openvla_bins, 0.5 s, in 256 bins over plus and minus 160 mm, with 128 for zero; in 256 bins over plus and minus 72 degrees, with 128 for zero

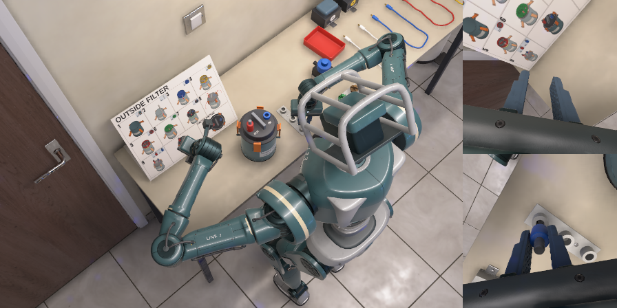R 274 -124 1820, 5 45 89, -100 1 5, 22. L -137 -5 1560, -35 4 94, 83 48 29, 30. Base. Camera 1655, -5 -44 -90

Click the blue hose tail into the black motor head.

126 107 85 128 128 128 0 128 128 128 128 128 128 69 128 128 128
